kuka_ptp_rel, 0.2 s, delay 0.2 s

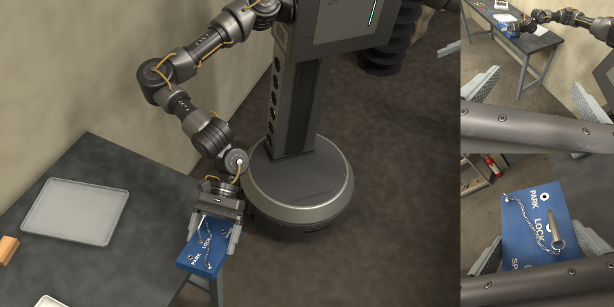R joints 63 68 -70 100 -41 -58 -43, 628 -575 82, 70 -48 -53, -64 -74 -18, 100. L joints 75 46 -42 113 -59 33 -96, 470 108 338, -8 -94 -33, -100 8 3, 110. Torso joints 702. Camera 1132 -673 1047, -61 18 -77, 29 96 0

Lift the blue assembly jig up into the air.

R: PTP_REL {A1 -0.74, A2 -1.23, A3 -4.59, A4 2.88, A5 17.03, A6 1.26, A7 -13.06}
R: GRIP(90.0)
L: PTP_REL {A1 4.22, A2 -2.16, A3 -3.81, A4 -4.41, A5 -4.07, A6 1.42, A7 -5.17}
